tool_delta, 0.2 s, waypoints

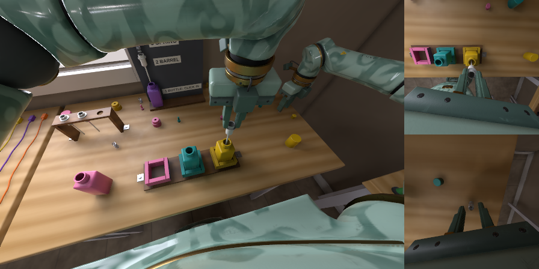R 354 411 435, -1 100 0, 88 1 48, 30. L 70 244 205, 1 100 0, 100 -1 2, 17. Base. Camera 445, 0 82 57, 100 0 0

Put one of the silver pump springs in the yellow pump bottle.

R500500503500500500479 L500500536500500500497 B500500500
